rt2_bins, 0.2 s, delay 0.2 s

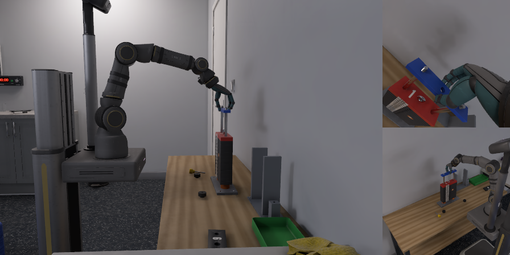R 536 115 358, 3 0 -100, 100 2 3, 24, tips 13 21 104, 19 57 105, 5 57 105. Base. Camera 346 -1184 438, 3 99 -13, 100 -3 0

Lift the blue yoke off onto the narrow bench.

0 128 128 137 128 128 128 227 128 128 128 128 128 128 128 128 128 128 128 128
